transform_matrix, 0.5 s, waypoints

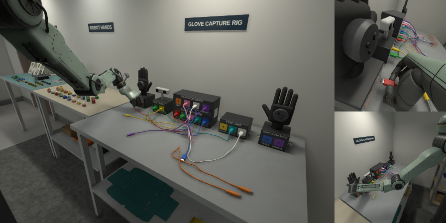R 703 243 29, 34 2 -94, -4 -100 -3, 3, tips 23 41 128, 24 71 131, 8 55 74, -13 52 67. Base. Camera -71 -559 467, 74 53 -40, 59 -81 1
matrix: 0.939 -0.043 0.340 0.703 -0.052 -0.999 0.015 0.243 0.339 -0.032 -0.940 0.029; gripper: 0.003; thumb: 0.023 0.041 0.128; index: 0.024 0.071 0.131; middle: 0.008 0.055 0.074; ring: -0.013 0.052 0.067
base: 0.000 0.000 0.000

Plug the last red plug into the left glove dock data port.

matrix: 0.934 -0.044 0.355 0.717 -0.054 -0.998 0.019 0.244 0.354 -0.037 -0.935 0.030; gripper: 0.000; thumb: 0.025 0.052 0.123; index: 0.026 0.059 0.125; middle: 0.008 0.055 0.075
